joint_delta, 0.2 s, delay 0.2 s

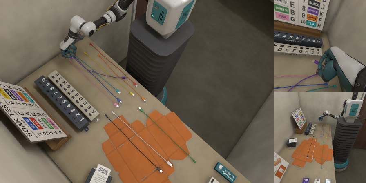R joints 0 26 114 21 -71 39, 461 -315 965, 12 30 -95, 93 -38 0, 0, tips 18 38 106, 19 52 108, 6 44 66, -10 42 59, -21 40 54. Torso joints 458. Base. Camera 755 381 2041, -36 -20 -91, -68 73 11

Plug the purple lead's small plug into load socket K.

R501499499500500500500t500503498i500498499m500500500r500500500l501500500 B501500500
